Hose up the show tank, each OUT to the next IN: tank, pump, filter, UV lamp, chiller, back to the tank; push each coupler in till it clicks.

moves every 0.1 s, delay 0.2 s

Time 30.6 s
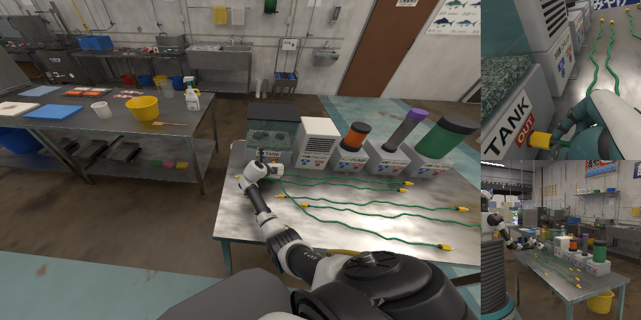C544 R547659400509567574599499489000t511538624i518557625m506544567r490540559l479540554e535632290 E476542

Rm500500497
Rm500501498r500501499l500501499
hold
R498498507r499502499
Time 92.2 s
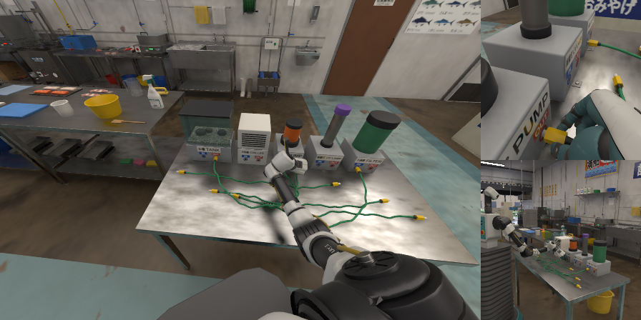C544 R575659401504581558600499495000t514541624i516568625m506545562r490543556l478542551e556628295 E476542

R499498501501499500500t498497500i497503500
R500499498504500500500t499496499i499505499
R502501493508502500500t502487499i500505499m500499505r500498504l500498504
R503501490510502499500t503486500i500502500m500499506l500499503
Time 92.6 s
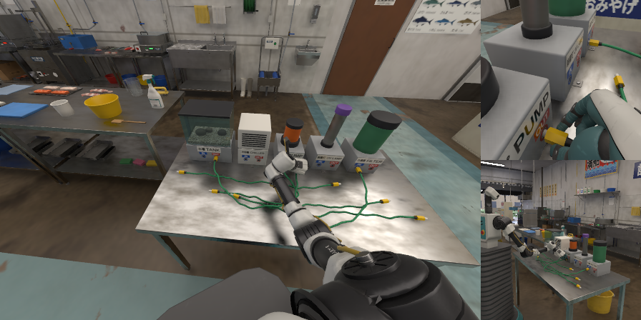C544 R575659401503581559600500495004t512538624i515571626m506545562r490543556l478542551e556628294 E476542

R503501488510502499500t502502501i500496501m500499511r500498509l501498508
R501500486510502499500t501504501i500496501
R499500486509502500500i500494500
R499499490506502500500t500500499i500493499l500500501
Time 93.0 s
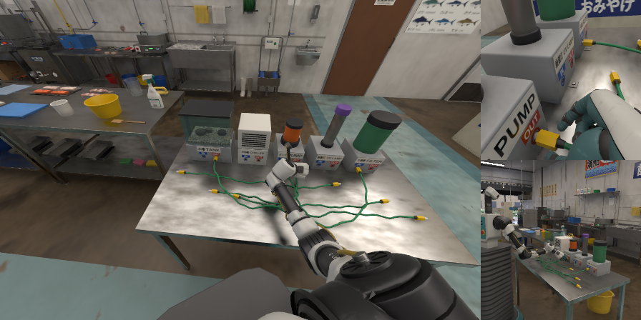C544 R577659398506572569600500492012t515530625i515572626m506543572r490540563l479539557e559631288 E476542

R499498496i500493500
Ri501494500
Rt500499500i501495500
Rt500498501i501494500
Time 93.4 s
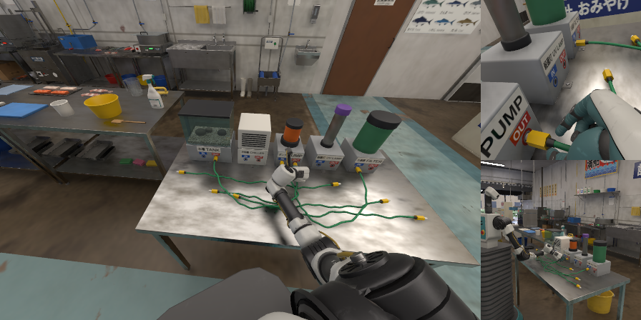C544 R576659395507567574599500490007t515531624i515564626m506543574r490541566l479539559e560633283 E476542

Rt500499500i500494500
Rt500499500i500494500
Ri500494500
Rt500501500i501496500
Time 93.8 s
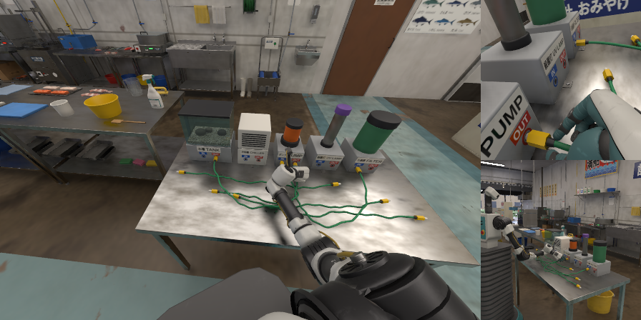C544 R576660395507567574600500490005t515530624i516557626m506543574r490541566l479539559e560632283 E476542

Rt501510498i502490496m500500499
Rt502521494i504480491m500500497r500500497l500500498
Rt503529489i506471485l501500497
Rt503531487i506469483m500500497r500500497
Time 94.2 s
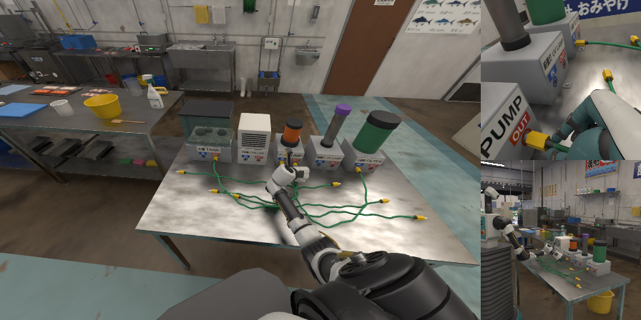C544 R576660395507567574599500490001t515532624i517553626m506543574r490541565l479539559e560633283 E476542

R499498500t504528488m500500497r500500497l501501497
R499497503m500500497
R499496507m500500497r500500497l500500498
R498495510m500500497r500500497l500500498
